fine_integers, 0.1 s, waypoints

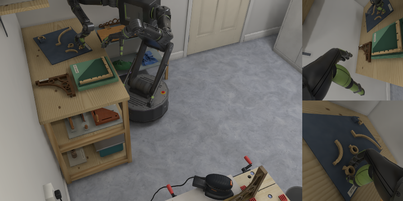R 348 -350 43, 0 0 -100, 1 -100 0, 26, tips 15 26 125, 24 67 126, 6 67 125, -9 41 59, -21 41 53. L 612 195 361, 40 -13 -91, -1 99 -14, 96, tips 15 12 123, 21 -106 124, 4 -106 125, -13 -107 122, -28 -104 102. Base. Camera 1728 1132 1370, -61 -36 -71, -52 86 0
34819,-35037,4259,-31394,-119,13,2598,1500,2588,12461,2378,6697,12581,619,6675,12505,-947,4078,5871,-2124,4067,5320,61201,19462,36074,-520,27237,-1915,9600,1505,1198,12309,2111,-10567,12423,399,-10621,12530,-1256,-10691,12154,-2815,-10437,10222,0,0,0

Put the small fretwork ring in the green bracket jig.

36576,-33990,7815,-31396,-164,-5,2289,1598,2798,12359,2299,6424,12500,619,6636,12443,-1046,4141,5989,-2124,4014,5473,61162,19418,36129,-573,27284,-1927,9600,1502,1195,12310,2112,-10562,12425,399,-10616,12531,-1257,-10692,12153,-2816,-10435,10223,2,5,5
